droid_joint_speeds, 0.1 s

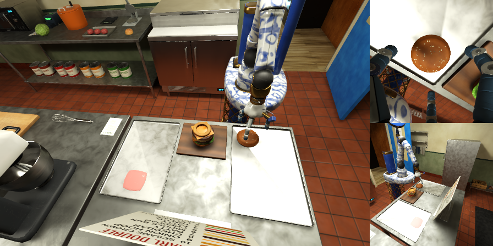R joints 5 9 6 143 -2 21 82, 366 0 89, 14 0 -99, 17 -99 2, 127, tips 0 -72 147, 62 36 147, -62 36 147. Torso joints 578. Base. Camera 924 -136 755, -62 -20 -75, -19 98 -10

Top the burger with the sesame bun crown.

[-0.09, 0.47, -0.12, -0.19, -0.12, -0.06, 0.13, 0.10, 0.000, 0.000, 0.000, 0.000, 0.000, 0.000, 0.000, 0.000, 0.000, 0.000, 0.000, 0.000, 0.00]
